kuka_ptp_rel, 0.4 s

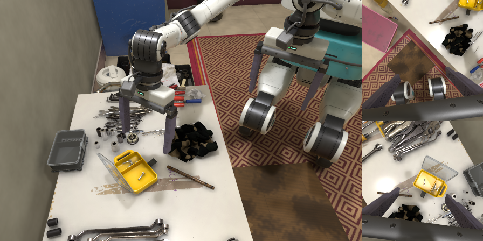R joints 55 33 -33 74 46 -100 18, 604 -326 155, 20 0 -98, -1 -100 0, 128. L joints 94 3 -83 95 95 -96 92, 368 -60 251, 0 0 -100, 0 -100 0, 128. Torso joints 25. Camera 951 -1 707, -59 -36 -72, -52 86 -1

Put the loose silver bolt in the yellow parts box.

END
